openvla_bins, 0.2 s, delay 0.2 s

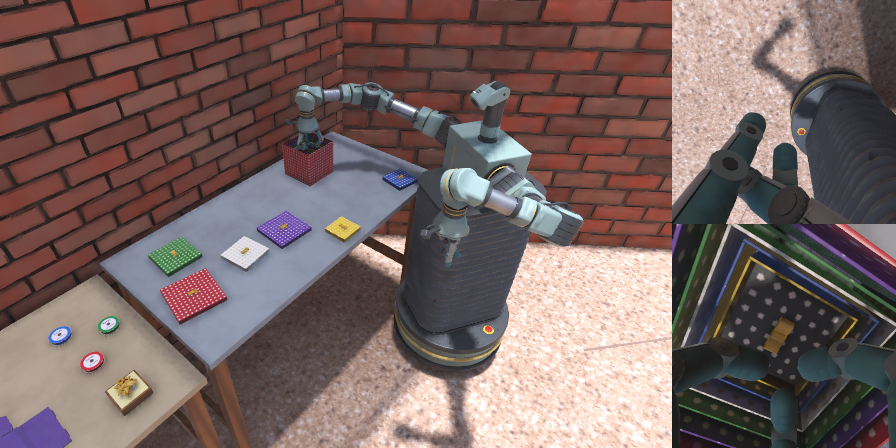R -120 -345 1941, 1 76 65, 65 -50 58, 22, tips 0 -19 133, 16 10 132, -16 10 132. L 307 85 1219, 1 77 64, -87 -31 38, 32, tips 0 -34 130, 16 -14 157, -15 -7 155. Base. Camera 1936, -1 -77 -64

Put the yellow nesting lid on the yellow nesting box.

129 108 108 128 128 128 64 128 126 128 130 129 128 126 129 128 128 128 128 128 128 128 58 128 128 128 128 128 128 128 128 128 128 128 128
